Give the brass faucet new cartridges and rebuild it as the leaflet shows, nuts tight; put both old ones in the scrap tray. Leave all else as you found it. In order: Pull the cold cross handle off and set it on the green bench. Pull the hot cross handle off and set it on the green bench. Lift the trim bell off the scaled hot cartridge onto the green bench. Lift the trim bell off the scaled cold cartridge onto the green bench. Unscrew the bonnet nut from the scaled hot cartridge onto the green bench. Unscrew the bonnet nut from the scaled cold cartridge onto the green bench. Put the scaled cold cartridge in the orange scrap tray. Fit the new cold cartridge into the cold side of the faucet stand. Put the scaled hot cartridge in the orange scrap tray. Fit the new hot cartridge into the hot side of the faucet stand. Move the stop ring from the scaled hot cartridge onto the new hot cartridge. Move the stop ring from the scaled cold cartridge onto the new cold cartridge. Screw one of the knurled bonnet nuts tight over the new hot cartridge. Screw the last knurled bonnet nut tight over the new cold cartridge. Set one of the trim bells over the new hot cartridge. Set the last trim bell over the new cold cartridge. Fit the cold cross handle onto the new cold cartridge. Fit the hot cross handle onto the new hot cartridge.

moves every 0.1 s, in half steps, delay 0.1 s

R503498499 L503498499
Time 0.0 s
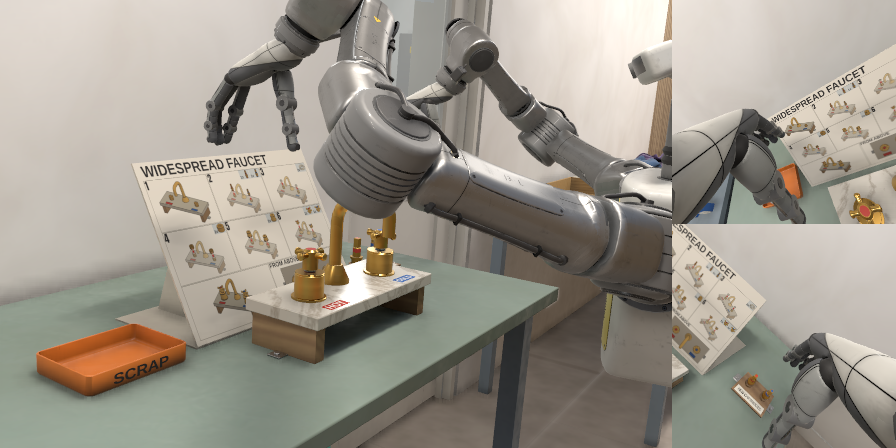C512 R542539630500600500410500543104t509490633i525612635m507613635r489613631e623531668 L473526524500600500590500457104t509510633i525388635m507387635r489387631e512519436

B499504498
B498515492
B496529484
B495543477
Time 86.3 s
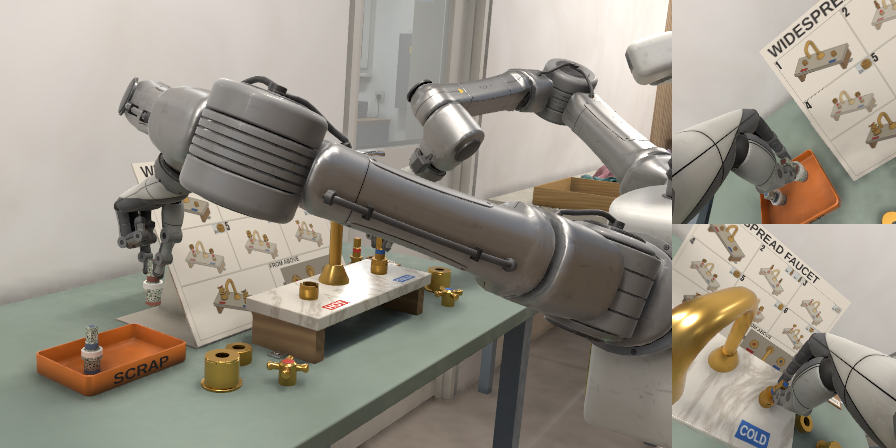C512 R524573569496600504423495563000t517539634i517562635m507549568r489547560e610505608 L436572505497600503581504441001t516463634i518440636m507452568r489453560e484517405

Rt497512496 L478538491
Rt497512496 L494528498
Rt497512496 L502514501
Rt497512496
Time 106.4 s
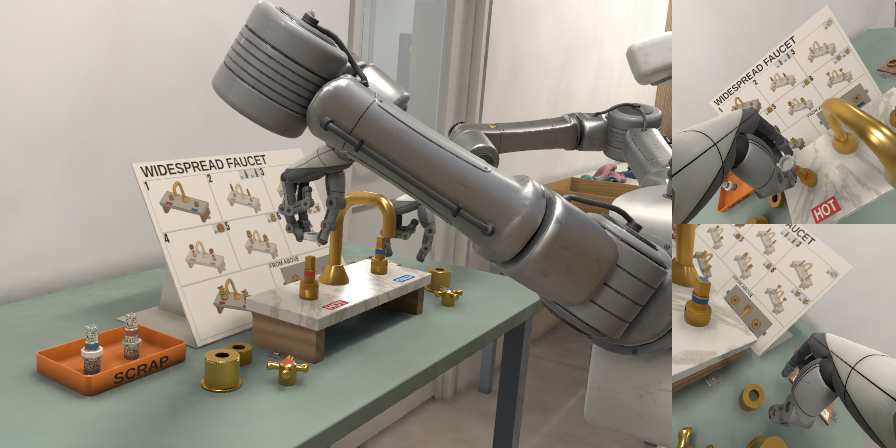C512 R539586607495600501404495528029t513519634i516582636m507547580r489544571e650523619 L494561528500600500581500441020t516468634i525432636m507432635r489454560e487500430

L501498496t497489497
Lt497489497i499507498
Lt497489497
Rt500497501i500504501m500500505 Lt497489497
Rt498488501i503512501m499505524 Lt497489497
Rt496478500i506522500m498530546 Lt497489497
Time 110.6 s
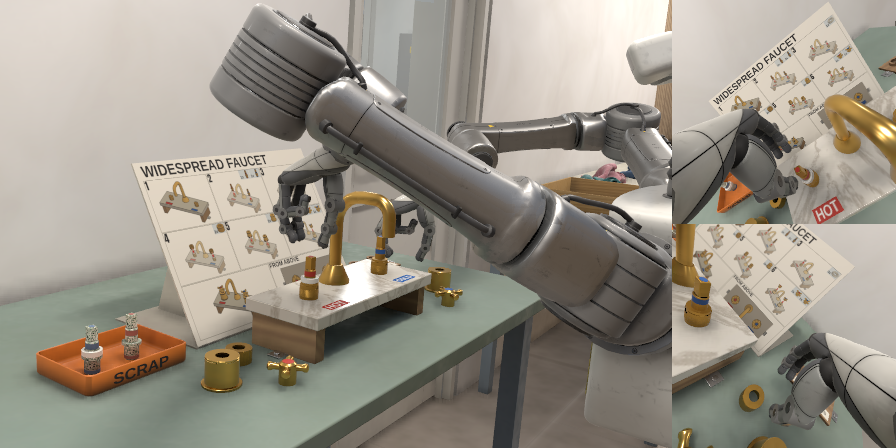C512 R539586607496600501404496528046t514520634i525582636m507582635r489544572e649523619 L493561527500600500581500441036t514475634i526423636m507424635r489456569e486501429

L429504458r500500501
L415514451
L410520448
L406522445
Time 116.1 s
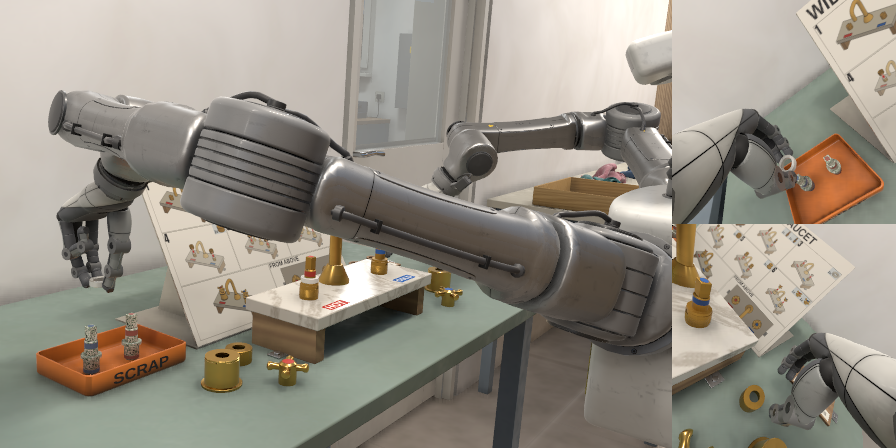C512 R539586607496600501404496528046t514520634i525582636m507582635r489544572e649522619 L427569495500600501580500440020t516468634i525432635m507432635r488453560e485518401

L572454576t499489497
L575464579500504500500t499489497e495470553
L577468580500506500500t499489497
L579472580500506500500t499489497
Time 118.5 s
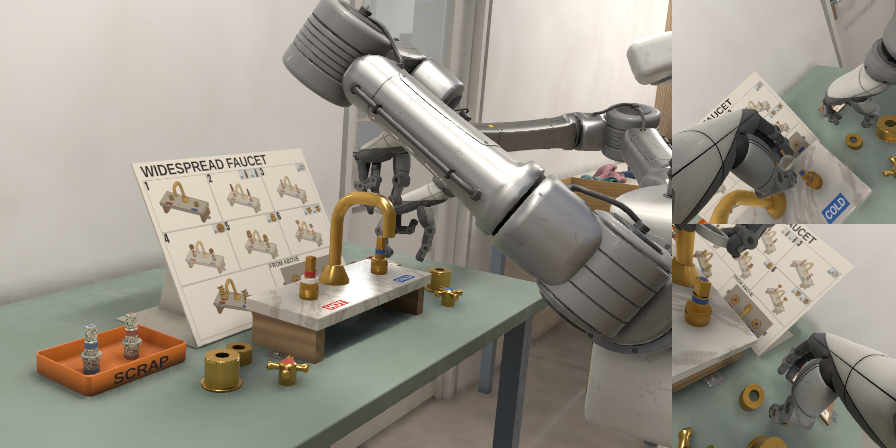C512 R539586607496600501404496528046t514520634i525582636m507582635r489544572e649522619 L524558569500600500567500426020t516468634i526432635m507432635r488453560e500495474

L501506496t498489497
Lt498489497
Lt498489497
Lt498489497
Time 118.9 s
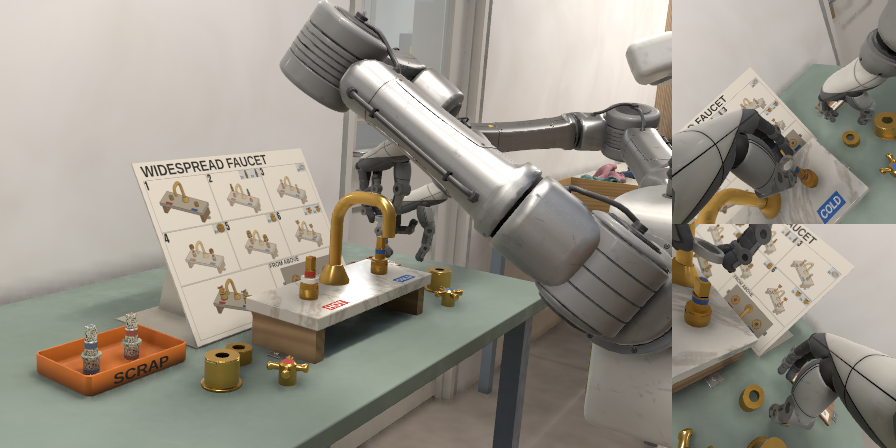C512 R539586607496600501404496528046t514520634i525582636m507582635r489544572e649522619 L524561569500600500567500426020t516468634i526432635m507432635r488453560e500496474

Lt498489497
L499498496t498489497
L498498493t498489497
Lt498489497
Lt498489497
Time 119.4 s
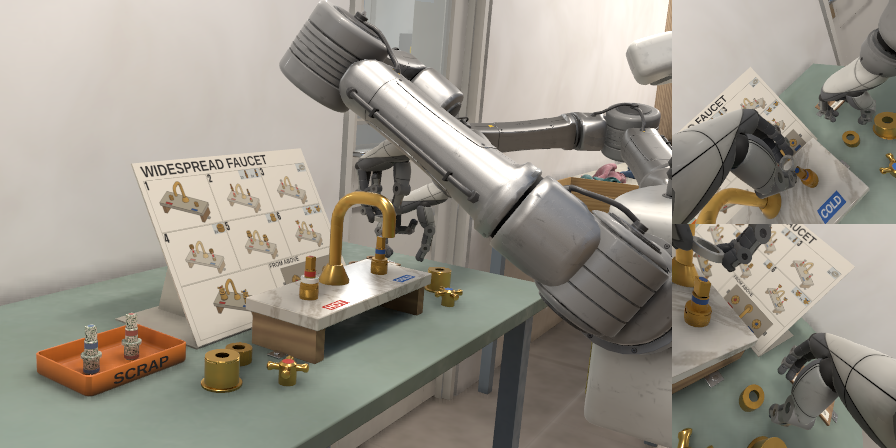C512 R539586607496600501404496528046t514520634i525582636m507582635r489544572e649522619 L524561569500600500567500426020t516468634i526432635m507432635r488453560e500496474

Lt498489497
Lt498489497
L501502498t498489497
L501508496t498489497
L501516496t498489497
L501522496t498489497
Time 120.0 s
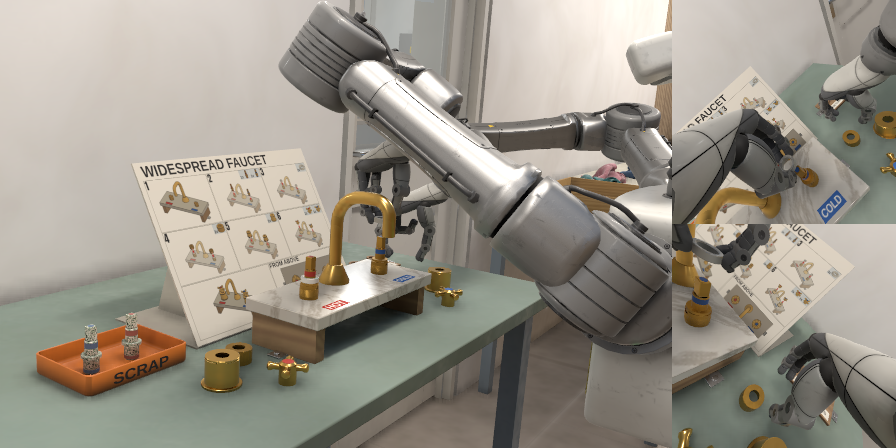C512 R539586607496600501404496528046t514520634i525582636m507582635r489544572e649522619 L524562569500600500567500426020t516468634i526432635m507432635r488453560e499496474

L499526497t497489497
L499526497t497489497
L501526496t497489497e499508508
L501532496t497489497
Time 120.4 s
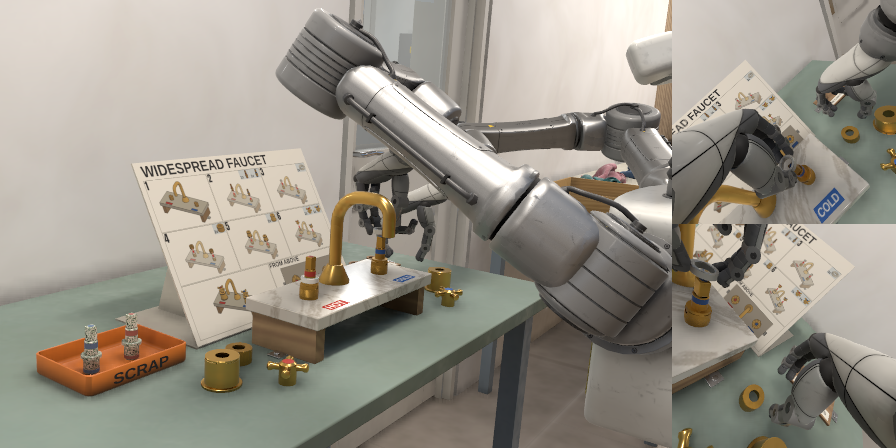C512 R539586607496600501404496528046t514520634i525582636m507582635r489544572e649522619 L524568569500600500567500426020t516468634i526432635m507432635r488453560e498498475

L501538496t497489497
L501538498t497489497
L501532498t497489497
L501522498t497489497
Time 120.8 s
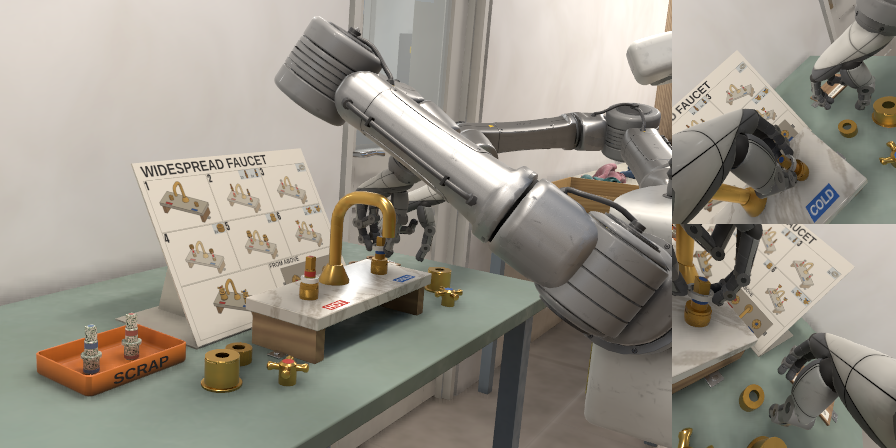C512 R539586607496600501404496528046t514520634i525582636m507582635r489544572e649522619 L524575569500600500567500426020t516468634i526432635m507432635r488453560e498501477

L501512496t497489497
L501504496t497489497
Lt497489497
Lt497489497
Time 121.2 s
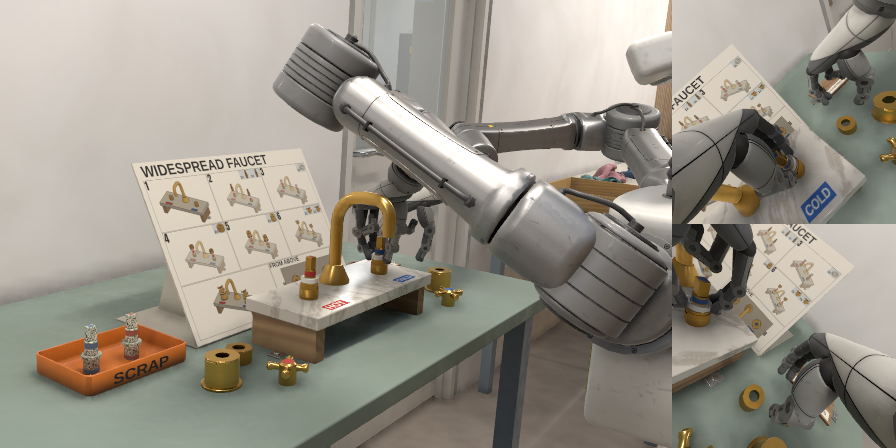C512 R539586607496600501404496528046t514520634i525582636m507582635r489544572e649522619 L524578569500600500567500426020t516468634i526432635m507432635r488453560e498502478

Lt497489497
R501498496 Lt498493498i499503499m500504499
R500498494501504498500 Lt500498500i500501500m500501500
R499500489499508497500 L501496496t500501500i500499500m500499500
R499502483499512497500
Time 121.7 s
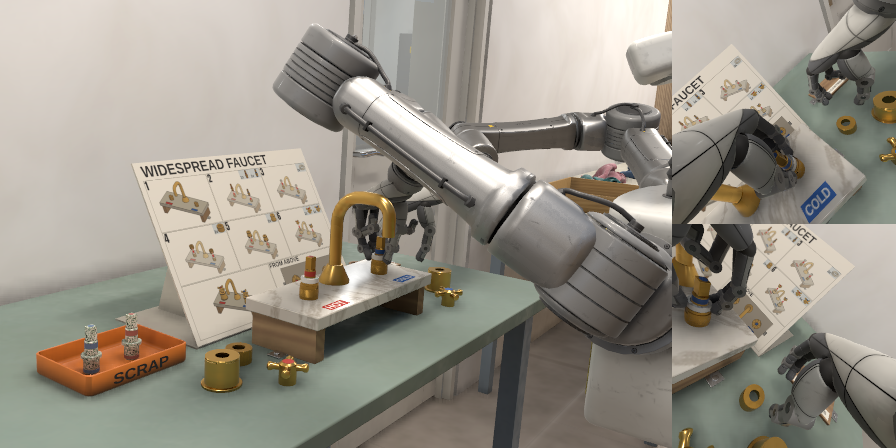C512 R539586607497600501405496530046t514520634i525582636m507582635r489544572e648522619 L524578569500600500567500426022t515469634i526431635m507432635r488453560e498502478

R500502481499516497500e475490498 L499492497t500501500i500499500m500499500
R499502483499518496500e473486498 L501482498i500499500m500499500
R499504485501520496500 L501468496t499504500i500496500m500496500
R499506485501518498500 L501450496t499505500i500494500m500493500r500502504
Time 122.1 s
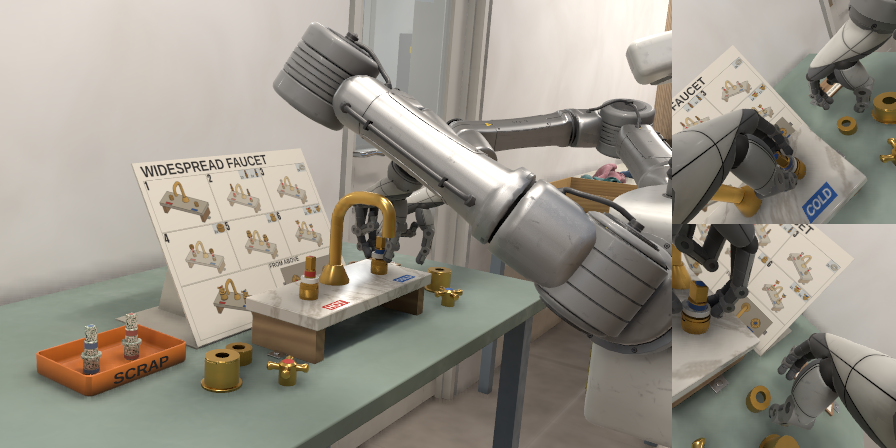C512 R539587604498600500408498539046t514520634i525582636m507582635r489544572e645520619 L524577569500600500567500425024t515470634i526430635m507430635r488453560e498501477

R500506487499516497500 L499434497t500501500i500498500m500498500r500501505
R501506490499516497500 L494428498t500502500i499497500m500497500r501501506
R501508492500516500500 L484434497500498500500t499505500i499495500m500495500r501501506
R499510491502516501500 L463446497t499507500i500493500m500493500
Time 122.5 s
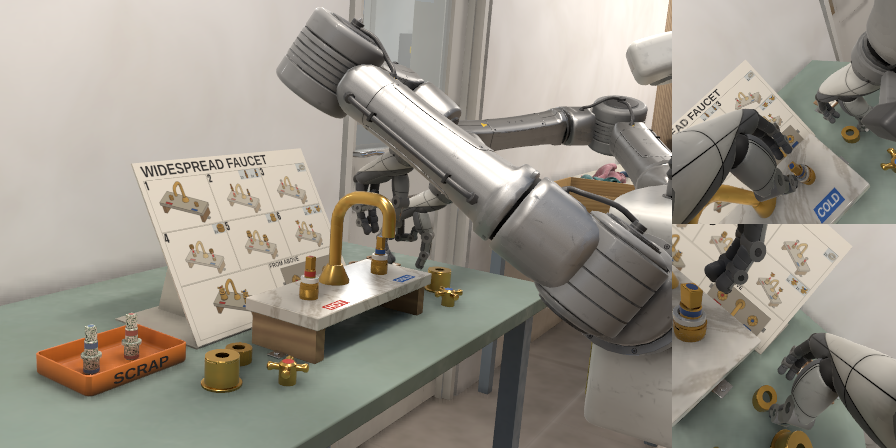C512 R539589602500600499414500551046t514520634i525582636m507582635r489544572e641519619 L523563569500600500567500426033t515474634i526425635m507425635r489455566e499496473

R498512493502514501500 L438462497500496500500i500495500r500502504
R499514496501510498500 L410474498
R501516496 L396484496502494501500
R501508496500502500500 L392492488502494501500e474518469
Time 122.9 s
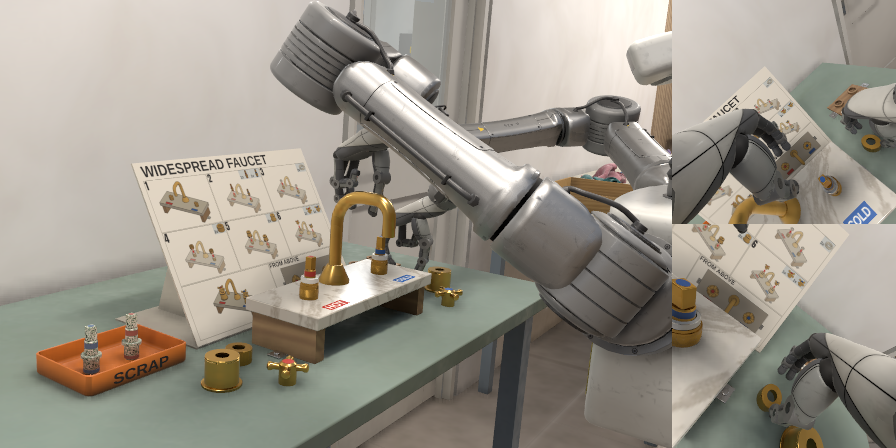C512 R539592601500600500419500559046t514520634i525582636m507582635r489544572e638520619 L509556569500600500569499427045t514480634i526419635m507419635r489457571e495498468

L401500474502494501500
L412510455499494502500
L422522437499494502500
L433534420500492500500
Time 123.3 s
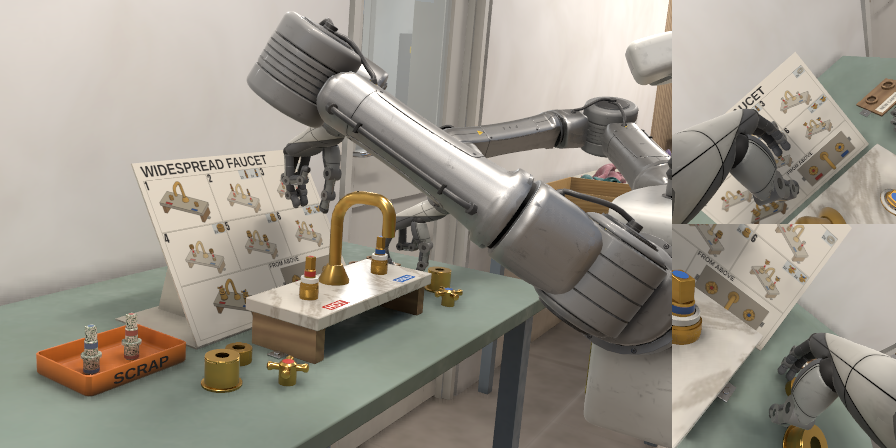C512 R539593601500600500419500559046t514520634i525582636m507582635r489544572e638520619 L491556565500600500571500430046t514480634i526419635m507419635r489457571e491500461

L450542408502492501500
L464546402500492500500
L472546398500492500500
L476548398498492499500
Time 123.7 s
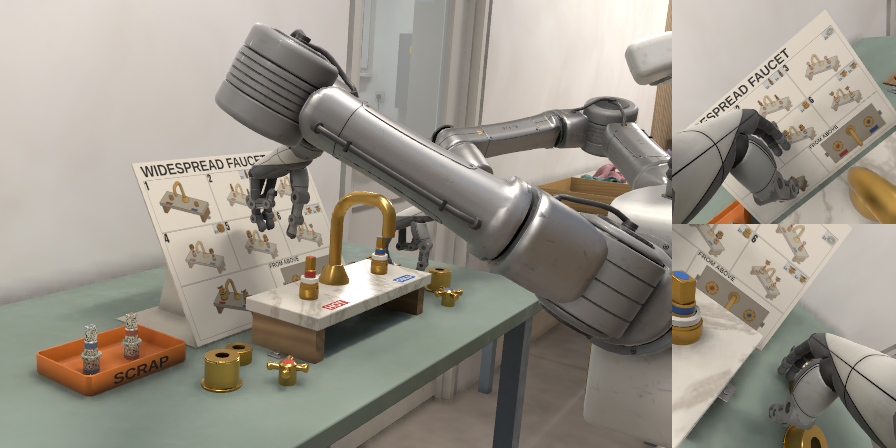C512 R539593601500600500419500559046t514520634i525582636m507582635r489544572e638520619 L480565547500600501575501434046t514480634i526419635m507419635r489457571e485504444

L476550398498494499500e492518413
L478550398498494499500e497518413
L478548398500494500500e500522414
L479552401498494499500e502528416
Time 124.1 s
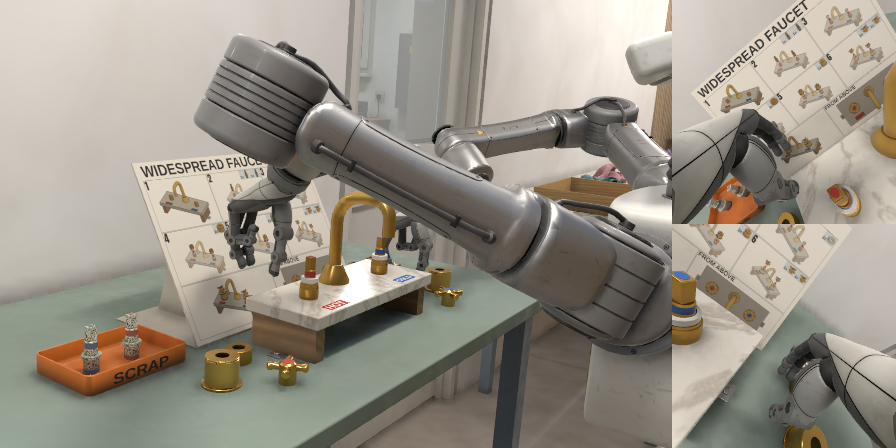C512 R539593601500600500419500559046t514520634i525582636m507582635r489544572e638520619 L474575527500600501578501437046t514480634i526419635m507419635r489457571e483508425

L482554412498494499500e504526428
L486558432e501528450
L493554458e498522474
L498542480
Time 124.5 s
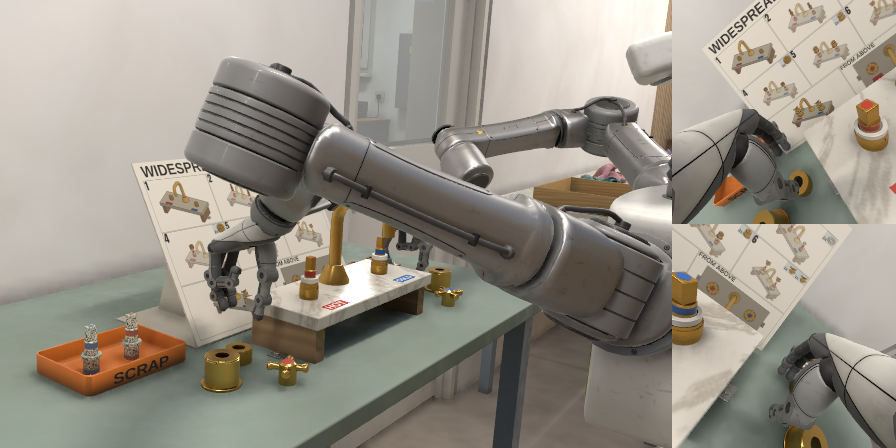C512 R539593601500600500419500559046t514520634i525582636m507582635r489544572e638520619 L470588508500600501580500440046t514480634i526419635m507419635r489457571e484514408

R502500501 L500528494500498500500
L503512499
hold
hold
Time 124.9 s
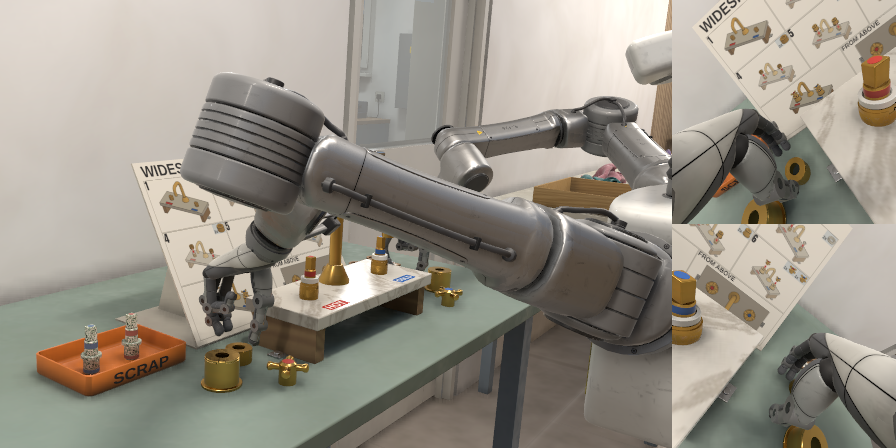C512 R539593601500600500419500559046t514520634i525582636m507582635r489544572e638520619 L470593507500600501581500441046t514480634i526419635m507419635r489457571e483516408

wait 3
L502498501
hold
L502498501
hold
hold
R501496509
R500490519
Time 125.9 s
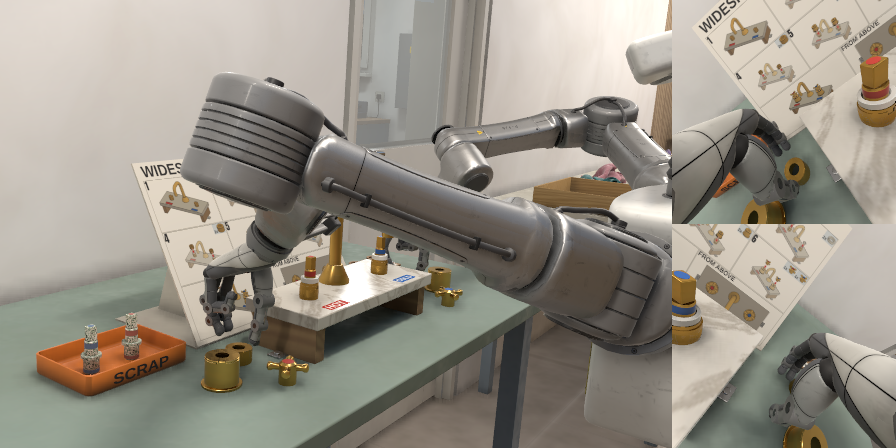C512 R539593601500600500419500559046t514520634i525582636m507582635r489544572e638520619 L470593507500600500581500441046t514480634i526419635m507419635r489457571e483516408

R500482534
R498478546
R499478554
R499484556
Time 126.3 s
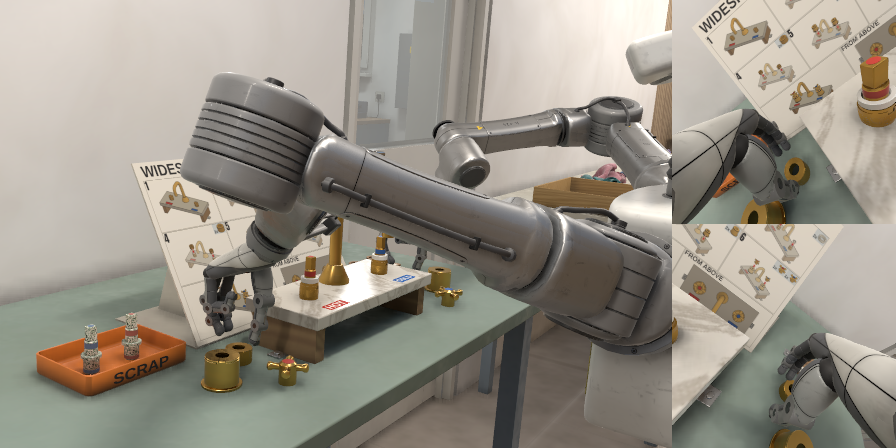C512 R538590609500600500419500559046t514520634i525582636m507582635r489544572e642520619 L470593507500600500581500441046t514480634i526419635m507419635r489457571e483516408

R499500548
R499516535
R501522517
R501520504502500501500
